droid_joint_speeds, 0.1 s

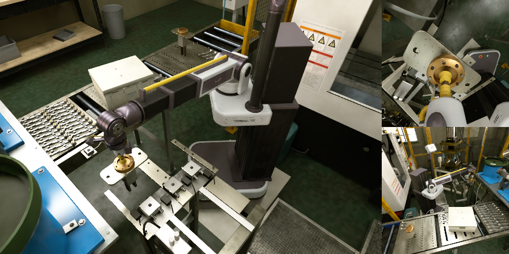R joints -48 100 132 112 0 -100 -140, 528 528 198, 0 0 -100, 13 -99 0, 0. Torso joints 577. Camera 302 1089 928, -3 -71 -71, -100 4 0

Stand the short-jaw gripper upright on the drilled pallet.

[0.02, 0.32, 0.031, 0.032, 0.00, -0.32, -0.02, 1.00, 0.000]
